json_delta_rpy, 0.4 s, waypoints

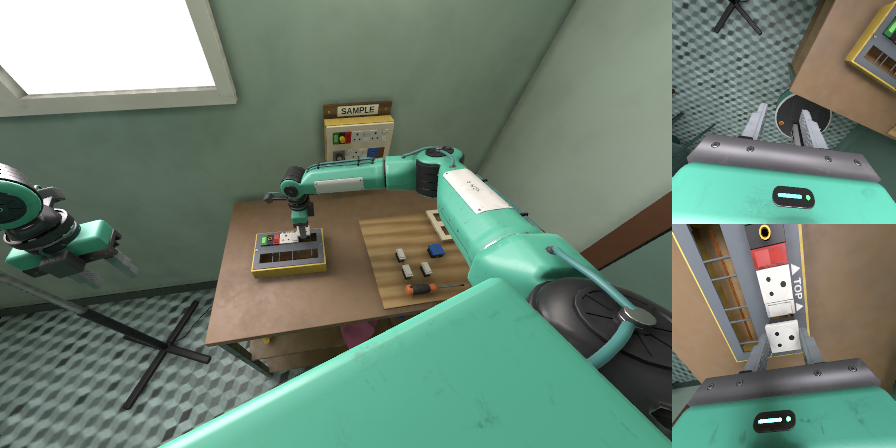R 638 -134 104, 0 0 -100, 96 -29 0, 43. L 497 278 316, 0 1 -100, -1 -100 -1, 48. Base. Head -24 49. Camera 128 -31 713, 60 -27 -75, -41 -91 0

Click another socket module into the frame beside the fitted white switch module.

{"right": {"position": {"x": 0.2, "y": -0.4, "z": -23.6}, "grip": 0.31}, "left": {"position": {"x": 0.0, "y": -0.1, "z": 0.0}, "rotation": {"roll": -0.3, "pitch": 0.1, "yaw": 0.0}}, "head": {"pan": 0.1, "tilt": 0.1}}
